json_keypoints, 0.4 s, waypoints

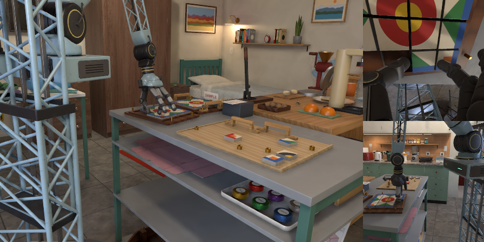R 498 -79 47, -4 -21 -98, -18 -96 21, 54, tips 0 -39 176, 30 107 170, 0 38 178, -30 107 170. Camera -655 -899 373, 84 48 -26, 50 -86 3
{"arm": {"points": [501.9, -54.4, 164.5, 504.3, -43.9, 39.4, 490.8, -114.6, 54.9], "thumb": [0.0, -39.3, 175.9], "index": [30.3, 107.0, 169.6], "middle": [0.0, 37.6, 178.1], "ring": [-30.3, 107.3, 169.7]}}

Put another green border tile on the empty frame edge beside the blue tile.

{"arm": {"points": [501.5, -66.7, 180.4, 504.3, -54.3, 55.0, 489.7, -128.6, 71.3], "thumb": [0.0, -41.9, 175.9], "index": [30.3, 122.3, 159.0], "middle": [0.0, 38.5, 178.0], "ring": [-30.3, 122.2, 159.0]}}
